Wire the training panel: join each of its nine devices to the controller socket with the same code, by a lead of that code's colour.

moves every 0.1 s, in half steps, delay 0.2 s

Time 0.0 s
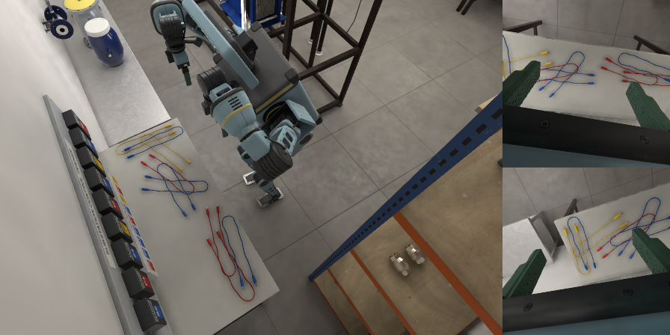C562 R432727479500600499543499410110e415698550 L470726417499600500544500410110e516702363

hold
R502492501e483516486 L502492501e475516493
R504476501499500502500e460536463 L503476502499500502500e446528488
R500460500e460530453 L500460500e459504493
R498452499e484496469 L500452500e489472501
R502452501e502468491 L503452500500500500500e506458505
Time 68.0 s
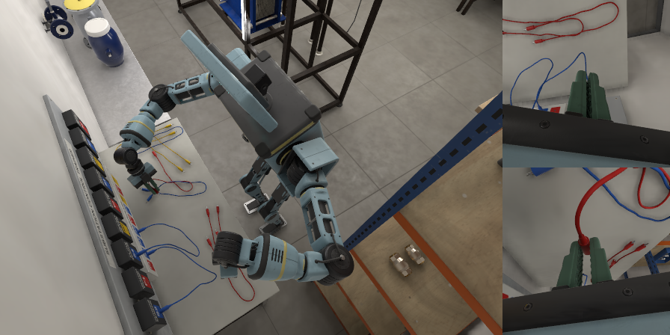C562 R394808387537586465568501573011e402759476 L481750296492600499510500400003e556724291

R515368520495530496500e494446549
R510366513494530495500e497448539
R505362509492530494500e498446529
R503364505492530494500e498446522
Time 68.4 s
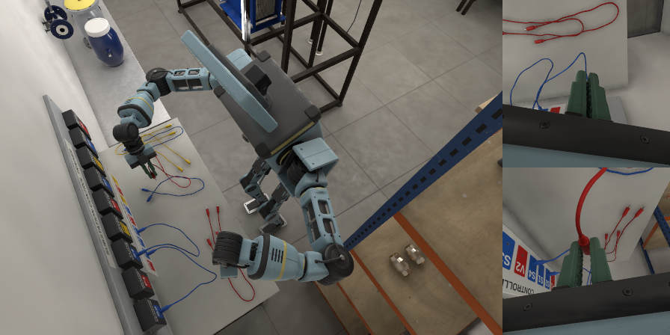C562 R397780392529585456583501556011e399748490 L481750296492600499510500400003e556724291

R502366501489530494500e499446514
R498364499488530496500
R497364498488530496500
R495362496488530496500
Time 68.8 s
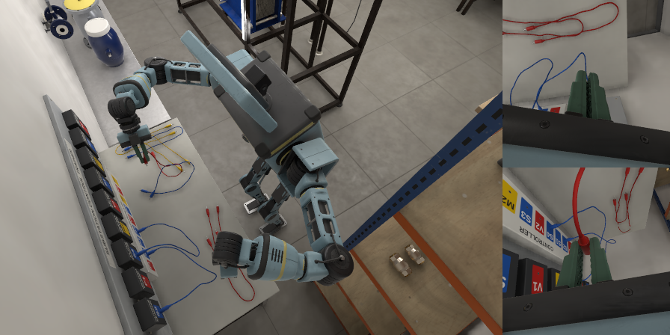C562 R398754393522581446592501539011e399736495 L481751296492600499510500400003e556724291

R497364495487530497500e507436495
R497372495487530497500
R495382496488526498500
R494398498490524500500
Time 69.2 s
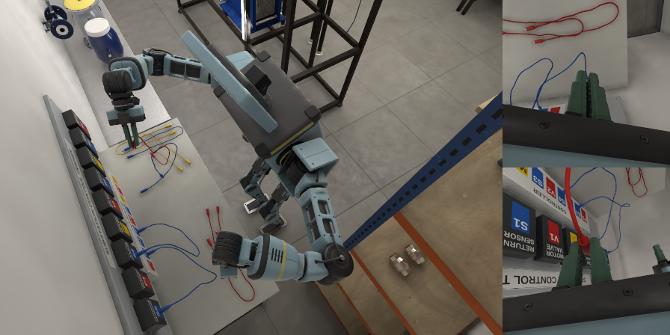C562 R397722392509575434599501514011e400724494 L481750296492600499510500400003e556724291

R494406498492522501500
R494412498493520499500e513448487
R497414498492518501500
R498426499493516502500
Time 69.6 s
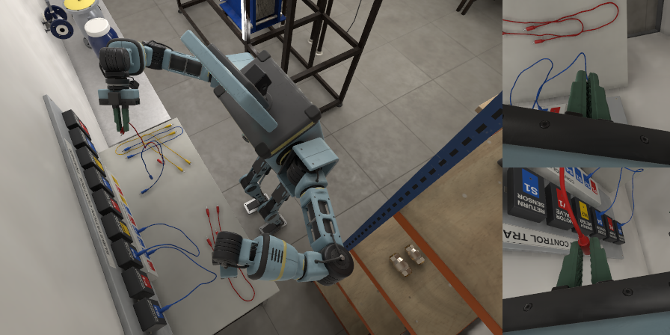C562 R396700392498570429600500497011e402713491 L481751296492600499510500400003e556724291

R496450499496512499500
R497464500497508500500
R498476499497504500500
R500482500497502500500
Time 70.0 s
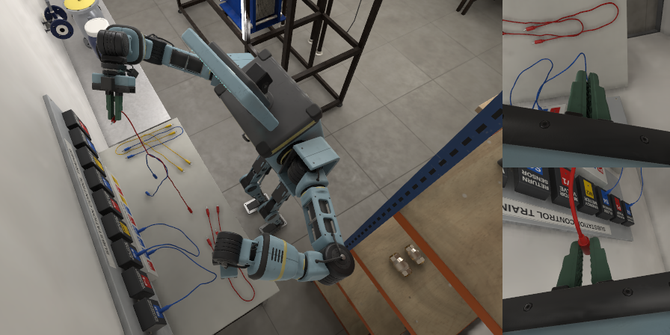C562 R396686392490567426599500486011e404704488 L481751295492600499510500400003e557723291

R499484502
R500484500499502502500
R500484500
R500484500
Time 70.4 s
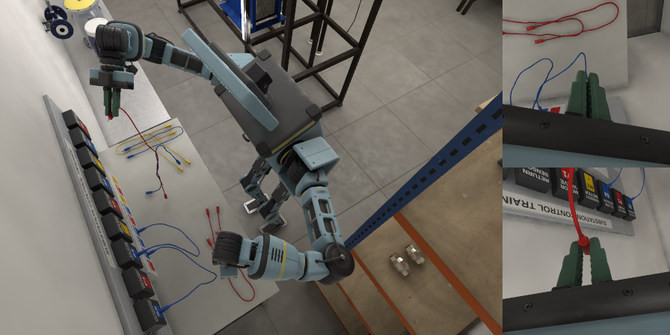C562 R396682392488566426599500485011e405702487 L481751296492600499510500400003e557723291

R500482500498500499500
R500468500497500500500
R497450500494500501500
R491430505494500501500e523460487
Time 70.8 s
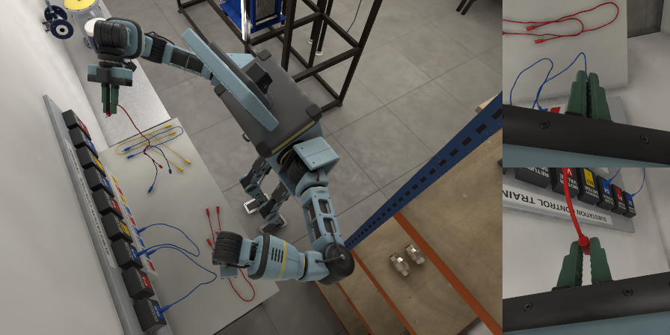C562 R396679392488565425599500484011e406700486 L481751296492600499510500400003e557723291

R483422512494500501500e526456483
R477430520493502502500
R474446520
R470474522
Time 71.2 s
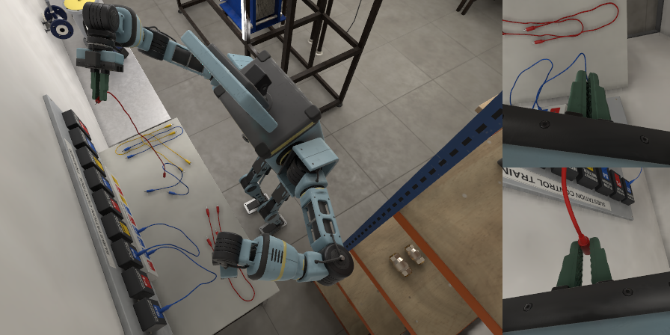C562 R393663394488562422599500484011e410692483 L481751295492600499510500400003e556724291

R470494522
R470516522
R471534523
R471560523503500500500
